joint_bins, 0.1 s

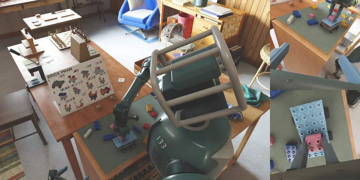R joints 62 71 -99 125 -120 67 27, 304 -286 94, 1 0 -100, -55 83 0, 31. L joints 57 19 -75 55 129 -69 84, 485 -21 149, -30 -84 -45, -94 34 0, 110. Torso joints 460. Base. Camera 169 450 1055, 6 -77 -64, -100 -7 -1

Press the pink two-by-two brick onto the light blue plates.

129 128 128 128 129 129 128 51 128 128 128 128 128 128 128 255 128 128 128 128
